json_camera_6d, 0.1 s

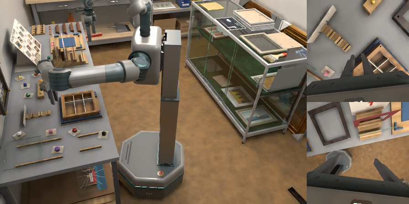R -461 -497 2093, -2 78 63, 5 -62 78, 128. L -622 -7 1759, -1 77 63, 35 -59 73, 26. Base. Camera 1190, 2 -78 -63
{"right": {"position": [-0.461, -0.497, 2.093], "rotation": [-0.998, -0.047, 0.031, 0.053, -0.625, 0.779], "gripper": 0.128}, "left": {"position": [-0.622, -0.007, 1.759], "rotation": [-0.935, -0.233, 0.268, 0.354, -0.588, 0.727], "gripper": 0.026}, "base": [0.000, 0.000, 0.000]}

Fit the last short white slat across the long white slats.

{"right": {"position": [-0.461, -0.497, 2.093], "rotation": [-0.998, -0.047, 0.030, 0.053, -0.625, 0.779], "gripper": 0.128}, "left": {"position": [-0.684, 0.008, 1.738], "rotation": [-0.774, -0.410, 0.482, 0.633, -0.480, 0.608], "gripper": 0.026}, "base": [0.000, 0.000, 0.000]}
